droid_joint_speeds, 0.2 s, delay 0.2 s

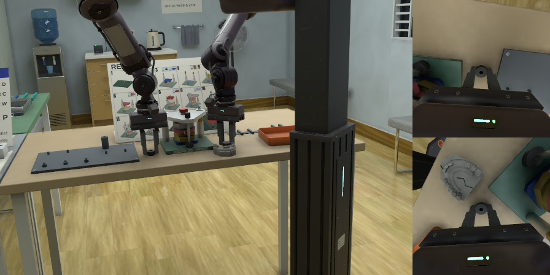R joints 62 19 -124 100 -51 -33 -111, 249 -63 17, 0 0 -100, 99 15 0, 27. L joints 64 28 -113 84 -52 -19 107, 401 134 17, 0 0 -100, 59 81 0, 25. Torso joints 897. Base. Camera -602 1089 413, 61 -75 -26, -78 -62 -5

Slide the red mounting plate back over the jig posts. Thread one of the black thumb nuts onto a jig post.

[0.40, 0.08, 0.10, 0.58, -0.41, 0.11, 0.11, 0.84, 0.28, 0.24, 0.19, 0.52, -0.43, 0.00, 0.26, 0.84, -0.002, 0.000, 0.000, 0.00]
